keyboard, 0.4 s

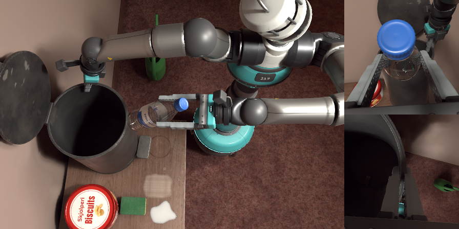R -267 897 396, -33 94 -3, -13 -2 99, 6. L -18 741 256, -98 20 7, 7 0 100, 62. Camera 1227, 1 95 32, 100 -1 0

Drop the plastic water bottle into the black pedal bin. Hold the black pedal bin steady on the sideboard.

R> x6 L> a69 f25 w16 i1 q2 j8 x6
